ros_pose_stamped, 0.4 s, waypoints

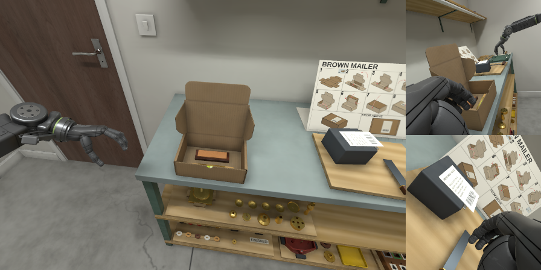R 539 -550 137, -3 -20 -98, 100 -6 -1, 43, tips 13 12 104, 18 67 105, 3 67 105, -11 68 102, -23 70 91. L 443 301 172, -26 -56 -79, -58 74 -33, 61, tips 12 -3 105, 18 -76 105, 3 -76 105, -10 -77 102, -23 -78 91. Base. Head 7 42. Camera 136 11 553, 74 10 -67, 13 -99 0
right_pose: {position: {x: 0.5385, y: -0.5502, z: 0.1369}, orientation: {x: 0.725, y: 0.682, z: -0.077, w: 0.063}}
right_gripper: {position: 0.0430}
right_thumb: {thumb_x: 0.0127, thumb_y: 0.0116, thumb_z: 0.1045}
right_index: {index_x: 0.0179, index_y: 0.0671, index_z: 0.1053}
right_middle: {middle_x: 0.0031, middle_y: 0.0673, middle_z: 0.1051}
right_ring: {ring_x: -0.0109, ring_y: 0.0677, ring_z: 0.1023}
right_little: {little_x: -0.0226, little_y: 0.0697, little_z: 0.0914}
left_pose: {position: {x: 0.4427, y: 0.3008, z: 0.1719}, orientation: {x: 0.263, y: -0.909, z: 0.244, w: 0.213}}
left_gripper: {position: 0.0608}
left_thumb: {thumb_x: 0.0123, thumb_y: -0.0026, thumb_z: 0.1045}
left_index: {index_x: 0.0176, index_y: -0.0761, index_z: 0.1054}
left_middle: {middle_x: 0.0035, middle_y: -0.0758, middle_z: 0.1051}
left_ring: {ring_x: -0.0105, ring_y: -0.0765, ring_z: 0.1018}
left_little: {little_x: -0.0233, little_y: -0.0775, little_z: 0.0908}
base: {forward: 0.0000, left: 0.0000, turn_left: 0.000}
head: {pan: 0.129, tilt: 0.733}

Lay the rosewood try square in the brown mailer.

right_pose: {position: {x: 0.5319, y: -0.6262, z: 0.1168}, orientation: {x: 0.727, y: 0.676, z: -0.089, w: 0.083}}
right_gripper: {position: 0.0473}
right_thumb: {thumb_x: 0.0128, thumb_y: 0.0089, thumb_z: 0.1045}
right_index: {index_x: 0.0179, index_y: 0.0691, index_z: 0.1053}
right_middle: {middle_x: 0.0031, middle_y: 0.0681, middle_z: 0.1051}
right_ring: {ring_x: -0.0108, ring_y: 0.0688, ring_z: 0.1023}
right_little: {little_x: -0.0226, little_y: 0.0707, little_z: 0.0914}
left_pose: {position: {x: 0.4427, y: 0.3013, z: 0.1718}, orientation: {x: 0.264, y: -0.910, z: 0.241, w: 0.212}}
left_gripper: {position: 0.0611}
left_thumb: {thumb_x: 0.0124, thumb_y: -0.0023, thumb_z: 0.1045}
left_index: {index_x: 0.0176, index_y: -0.0763, index_z: 0.1054}
left_middle: {middle_x: 0.0035, middle_y: -0.0760, middle_z: 0.1051}
left_ring: {ring_x: -0.0105, ring_y: -0.0767, ring_z: 0.1018}
left_little: {little_x: -0.0233, little_y: -0.0776, little_z: 0.0909}
base: {forward: 0.0002, left: -0.0003, turn_left: 0.000}
head: {pan: 0.122, tilt: 0.733}
